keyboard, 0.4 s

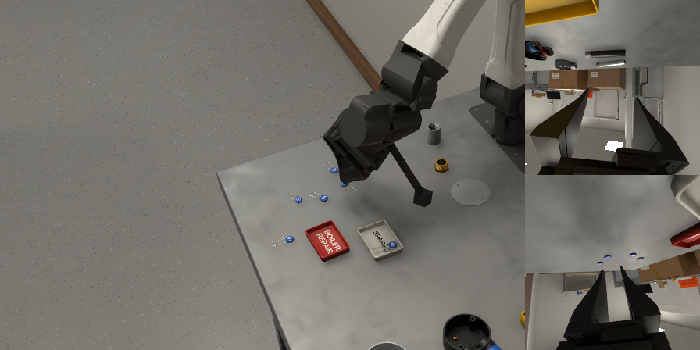R 18 922 980, -61 69 39, -53 0 -85, 27. L 285 822 425, -84 55 -6, -2 -14 -99, 75. Camera 960, -10 67 73, 99 14 0

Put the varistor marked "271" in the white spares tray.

R> a3 f5 w6 e5 l1
